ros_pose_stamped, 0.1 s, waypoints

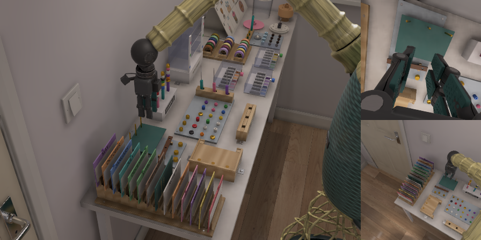R 802 -63 164, -1 1 -100, -9 -100 -1, 30. Base. Camera 425 1062 1091, 17 -75 -64, -97 -23 1
pose: {position: {x: 0.8020, y: -0.0626, z: 0.1638}, orientation: {x: -0.999, y: 0.044, z: 0.007, w: 0.003}}
gripper: {position: 0.0303}
base: {forward: 0.0000, left: 0.0000, turn_left: 0.000}

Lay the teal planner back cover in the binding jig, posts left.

pose: {position: {x: 0.8100, y: -0.0635, z: 0.1560}, orientation: {x: -0.999, y: 0.043, z: 0.001, w: 0.002}}
base: {forward: 0.0006, left: 0.0000, turn_left: 0.000}
